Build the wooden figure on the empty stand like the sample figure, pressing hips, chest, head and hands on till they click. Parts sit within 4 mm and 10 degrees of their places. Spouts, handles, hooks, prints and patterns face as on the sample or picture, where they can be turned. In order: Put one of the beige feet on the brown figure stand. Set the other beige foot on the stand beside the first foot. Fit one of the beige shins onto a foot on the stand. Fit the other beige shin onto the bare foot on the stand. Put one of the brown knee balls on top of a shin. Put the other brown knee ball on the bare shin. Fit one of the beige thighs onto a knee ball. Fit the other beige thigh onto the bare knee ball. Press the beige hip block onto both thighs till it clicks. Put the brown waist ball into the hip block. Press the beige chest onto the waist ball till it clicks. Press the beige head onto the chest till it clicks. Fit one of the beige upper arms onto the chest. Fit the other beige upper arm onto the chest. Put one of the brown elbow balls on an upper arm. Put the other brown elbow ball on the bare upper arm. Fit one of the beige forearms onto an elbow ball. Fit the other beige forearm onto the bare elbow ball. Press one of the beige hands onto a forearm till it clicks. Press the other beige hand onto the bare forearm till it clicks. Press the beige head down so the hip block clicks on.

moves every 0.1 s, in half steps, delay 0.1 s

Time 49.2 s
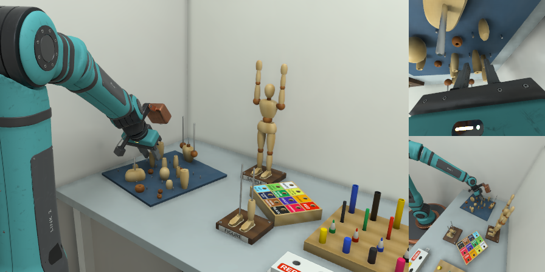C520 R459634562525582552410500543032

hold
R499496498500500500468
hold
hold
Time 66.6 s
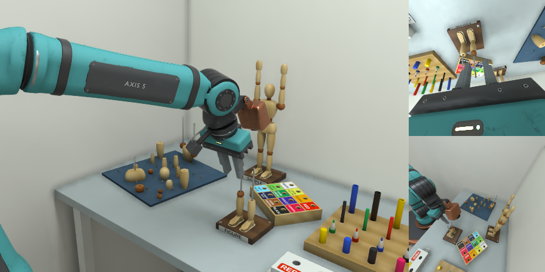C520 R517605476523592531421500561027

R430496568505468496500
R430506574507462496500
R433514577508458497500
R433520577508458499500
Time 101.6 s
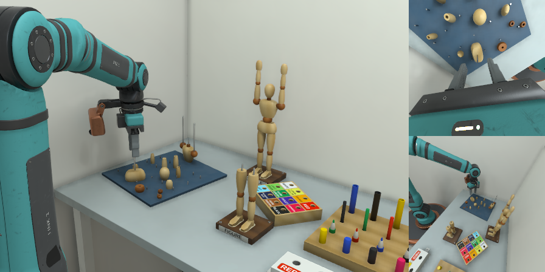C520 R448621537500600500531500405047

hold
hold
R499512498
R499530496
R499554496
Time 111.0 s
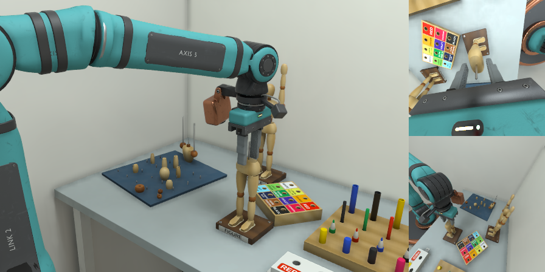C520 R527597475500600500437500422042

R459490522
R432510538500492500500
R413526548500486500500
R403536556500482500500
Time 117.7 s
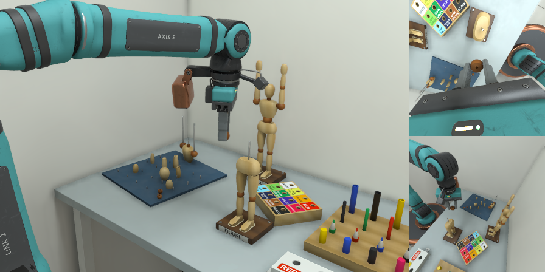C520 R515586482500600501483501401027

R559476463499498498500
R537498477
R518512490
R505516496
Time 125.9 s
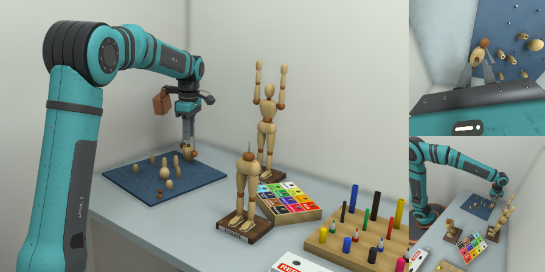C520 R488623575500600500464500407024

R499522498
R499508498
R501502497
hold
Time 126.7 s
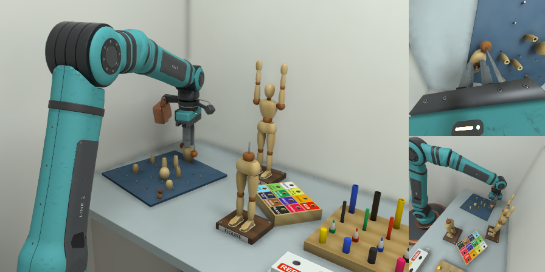C520 R488629575500600500464500407012

hold
R499488498
R499472498
R502456493
R504450488
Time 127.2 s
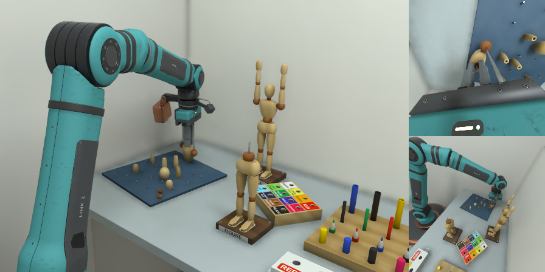C520 R488628575500600500464500407011

R511446471
R521438444501498502500
R532432420501494502500
R539432402500490500500
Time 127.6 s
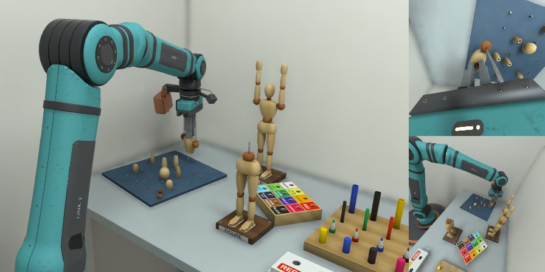C520 R490618570500600500465500406011

R541434397499488498500
R543434395499488498500
R542436393500488500500
R542438393500486500500
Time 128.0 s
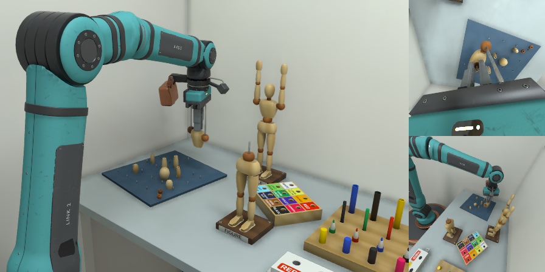C520 R498604549500600501472501404011

R542438393498486501500
R544440392497486499500
R544440392497488499500
R543438390500488500500
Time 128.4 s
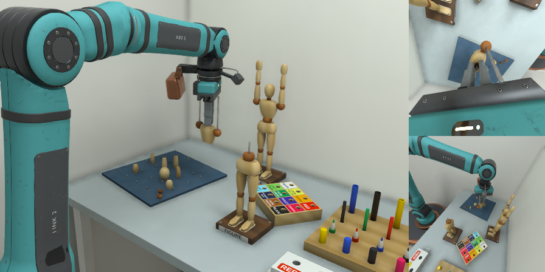C520 R505594532500600500480500402011

R544438392500488500500
R544438392500486500500
R544440392497486499500
R541440391497486499500
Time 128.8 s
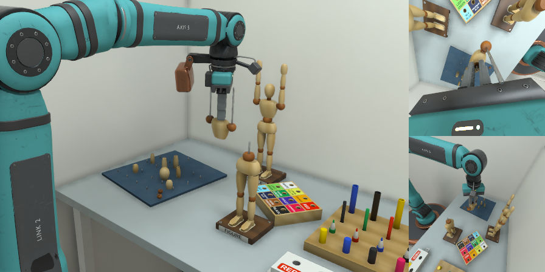C520 R513583511499600501489501401011

R543442390499488498500
R543444390499488498500
R543450395497490499500
R539458402497492499500
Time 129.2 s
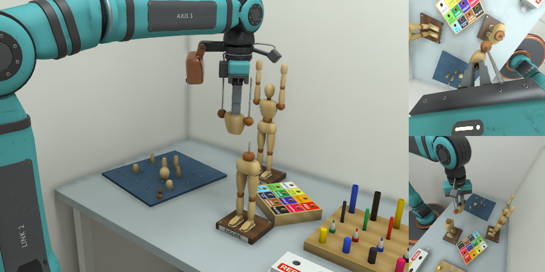C520 R522572488500600501498501400011

R533474421
R522496446
R511512471
R502516489
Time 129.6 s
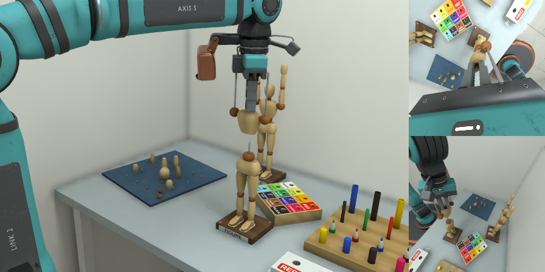C520 R528568475500600500501500400011

R499512496
R497506499
hold
hold
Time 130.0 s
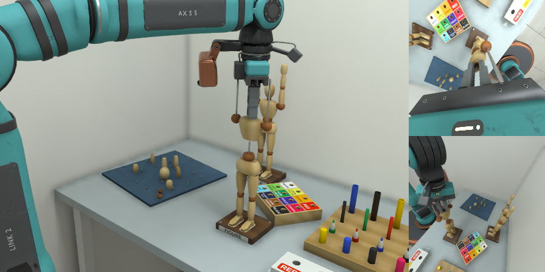C520 R528571474500600500501500400011

R500498500
hold
hold
R497498499
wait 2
R496498499
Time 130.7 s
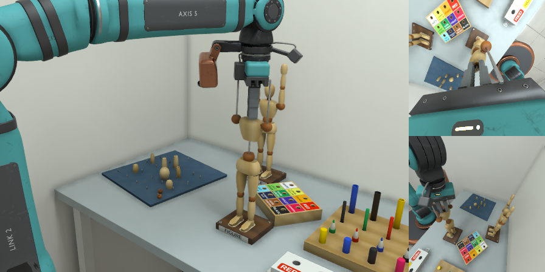C520 R528571474500600500501500400011

hold
R496498499
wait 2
R498502501
R498508501
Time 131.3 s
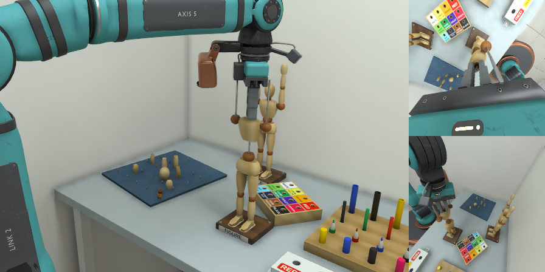C520 R528571474500600500501500400011

R498514501
R497518499
R497524499
R497530499
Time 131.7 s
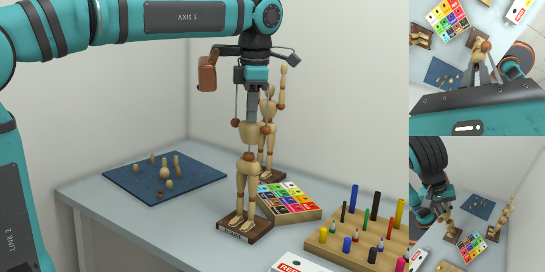C520 R528574475500600500501500400011

R499528498
R497520499
R498508501
R498502501
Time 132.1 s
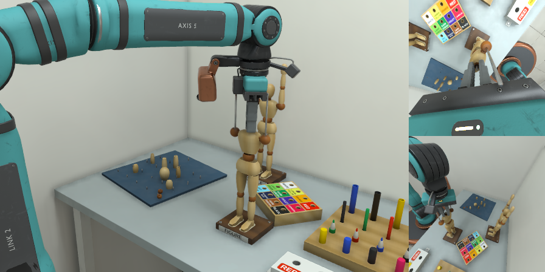C520 R528579475500600500501500400011

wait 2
R497504499
R498506501
R498510501
R500512500
hold
R498512501
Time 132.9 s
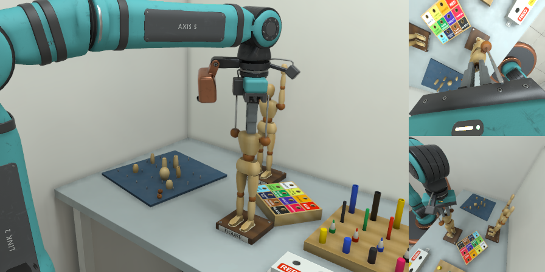C520 R528580475500600500501500400011

hold
hold
R498504501
R497500499
R497496499
R497494499
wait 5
R498494501500498500531
hold
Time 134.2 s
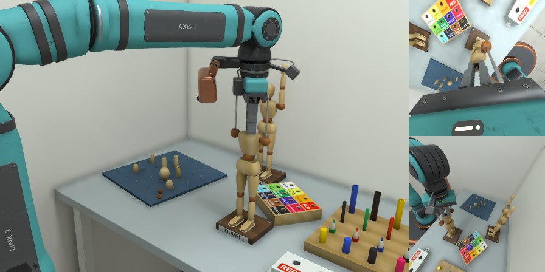C520 R528580475500600500501500400012

hold
R497498499
hold
hold
R497490499
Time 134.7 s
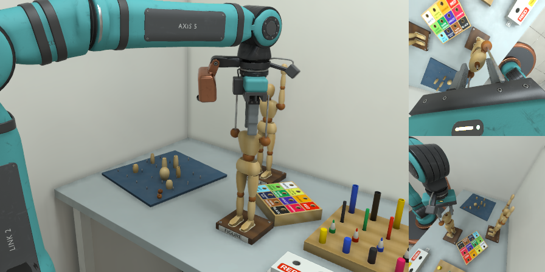C520 R528579475500600500502500400043

R499474498
R499456503
R499442509
R496448527500502500500
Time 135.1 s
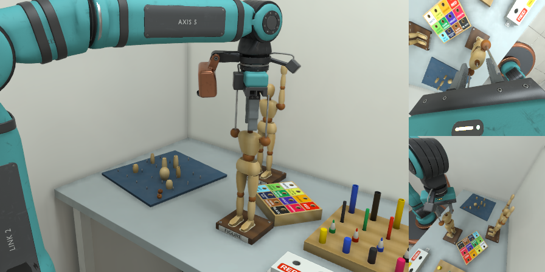C520 R528575475500600500502500400043

R495468553
R493498580500504500500
R494524601501504502500
R493540610503506501500
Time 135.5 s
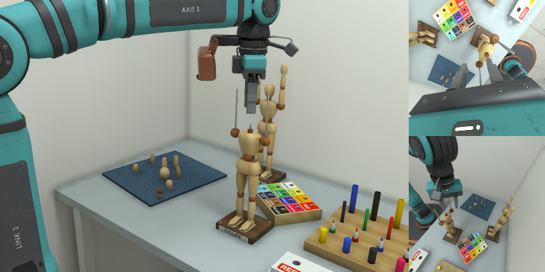C520 R528569484500600500500500400043

R491550611502506499500
R486556608502506499500
R478560604502506499500
R470564599500506500500
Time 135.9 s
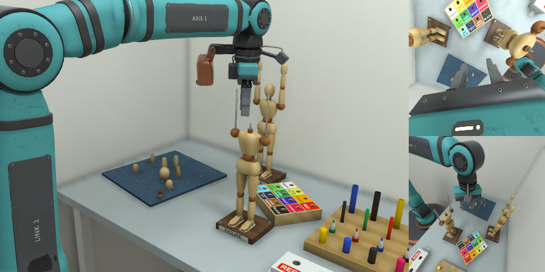C520 R526578505500600500496500400043

R457566593500508500500
R443568582502508499500
R429570571503506501500
R415568556503506501500
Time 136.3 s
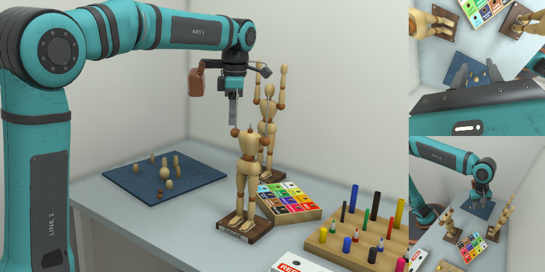C520 R519591523500600499491499400043

R407566544503506501500
R399562532502506499500
R394560523502506499500
R391560516501508502500
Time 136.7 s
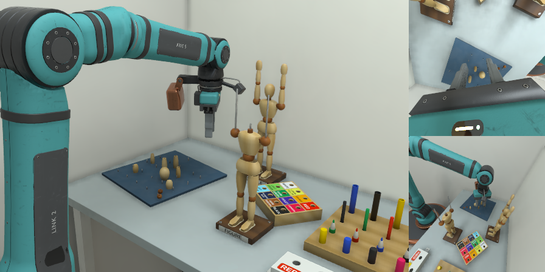C520 R503604533500600500488500401043

R393560513501508502500
R398564511501506502500
R402566510
R420562506501502502500
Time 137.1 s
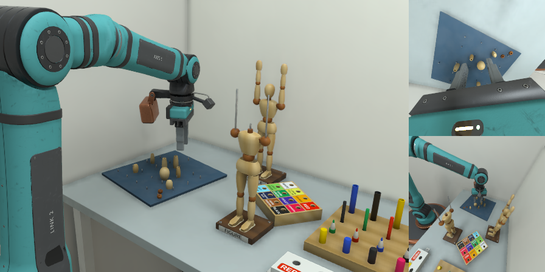C520 R483616536500600500483500401043

R446556503
R473542501
R489530499
R497514499
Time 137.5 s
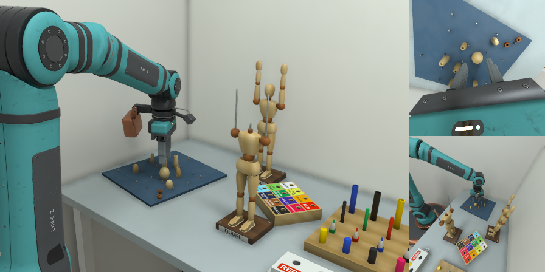C520 R471627538500600500482500402043

R499506498
R501502497
hold
hold
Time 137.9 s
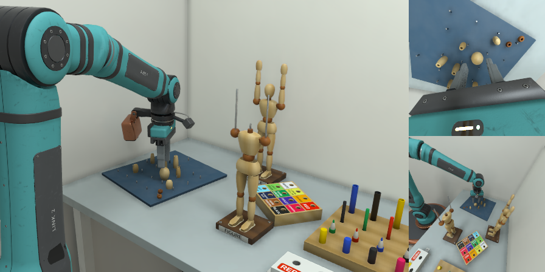C520 R471630538500600500482500402043

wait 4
R501496497
hold
hold
hold
R501510496
R501524496
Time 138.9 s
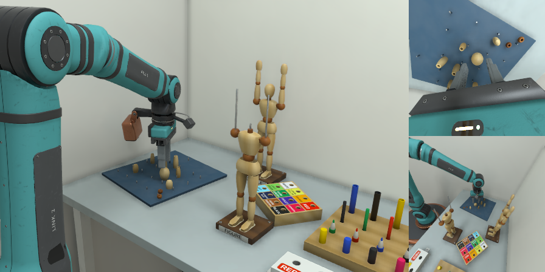C520 R471630538500600500482500402043

R501538496500502500500
R499540498
R499530498
R499518498
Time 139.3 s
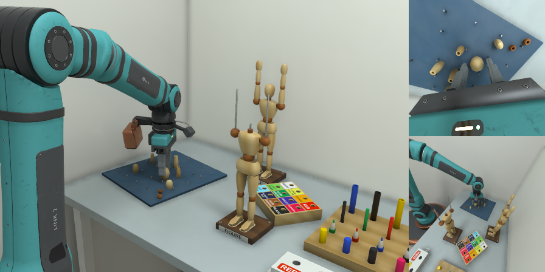C520 R471637537500600500481500402043

R499506498
R499502498
hold
hold
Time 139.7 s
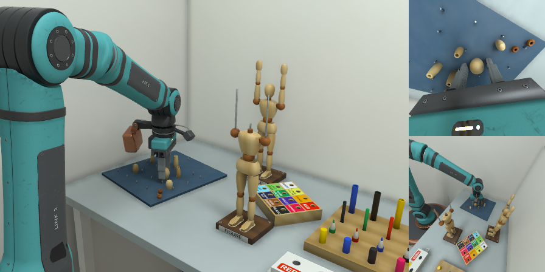C520 R471639537500600500481500402043

hold
R501496497502500499460
R501498497502500499460
R499498498500500500461
R499498498
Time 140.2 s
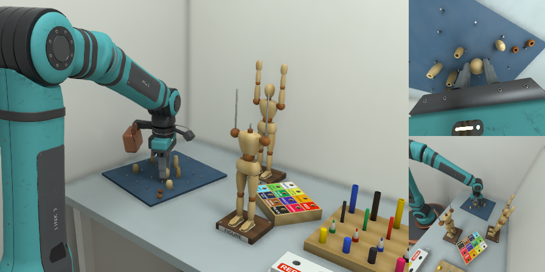C520 R471639537500600501481501402029

R499490498
R499474498
R509450497
R525426494
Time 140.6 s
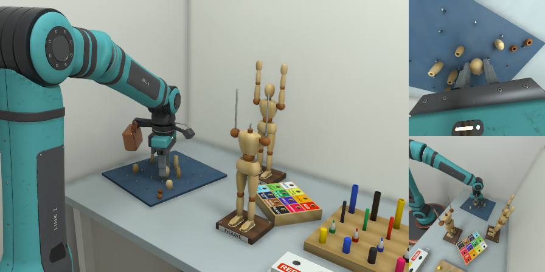C520 R471636537500600500481500402029

R547414490
R570410489
R586416486499498498500
R596422484
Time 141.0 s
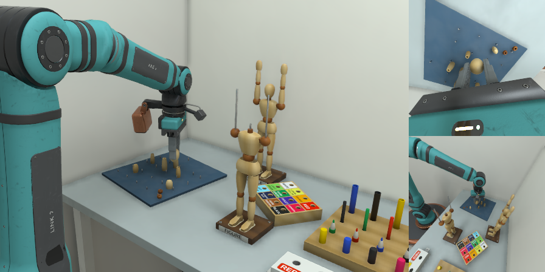C520 R481621536499600500481500402029

R600428483
R604432482
R602434476
R599432469
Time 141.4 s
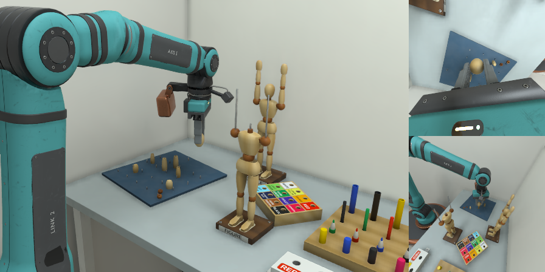C520 R500607533500600500482500402029

R593430456
R585426446
R572426433
R558426423500498500500
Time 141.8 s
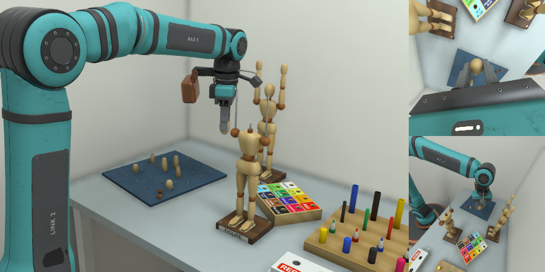C520 R517594524500600500482500402029

R544428411
R532428402
R522432396499500498500
R513434394
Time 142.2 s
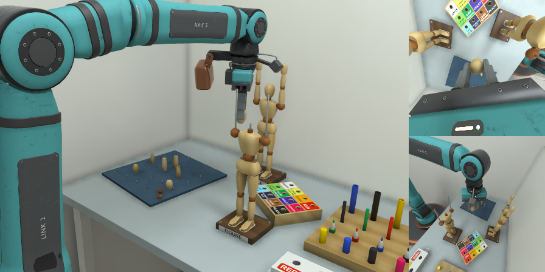C520 R526581508499600501483501401029

R506438392
R503442391
R502450394
R501460404
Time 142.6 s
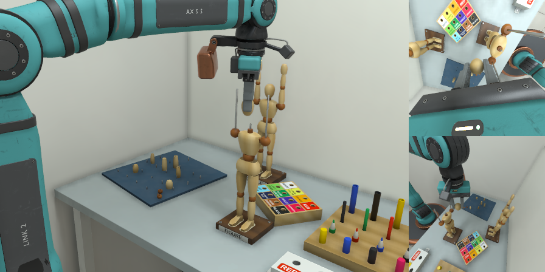C520 R527569487500600501483501401029

R502480425
R500502451
R499516477
R499518492
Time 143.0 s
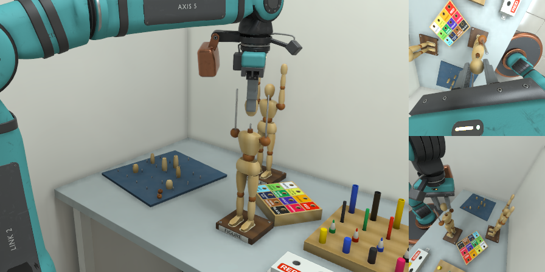C520 R528567475500600501483501401029

R497512497500498500500
R497506499
hold
hold
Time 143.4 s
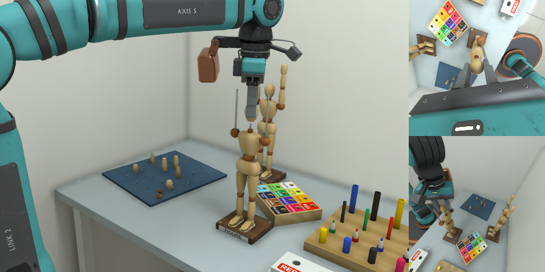C520 R528569474500600500484500401029

R497498499
hold
hold
R496498499
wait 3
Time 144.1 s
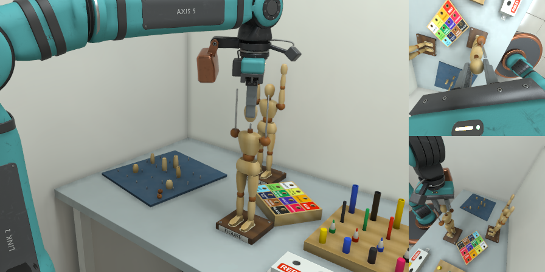C520 R527569474500600500484500401029

R500504500
R501510502
R500516500
R498516501
R497516499
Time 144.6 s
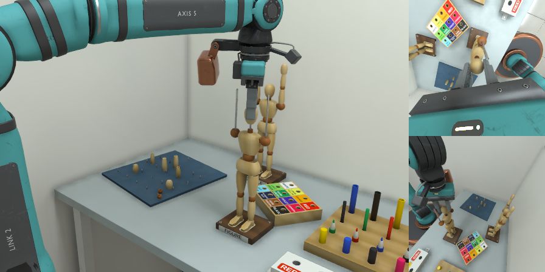C520 R528571475500600500484500401029

R497516499
R497512499
R497508499
hold
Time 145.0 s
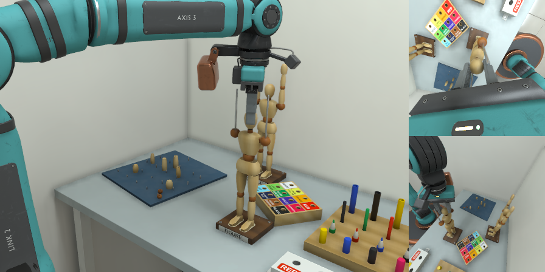C520 R528574475500600500484500401029

hold
hold
R498504501
R498508501
R498510501
R498512501
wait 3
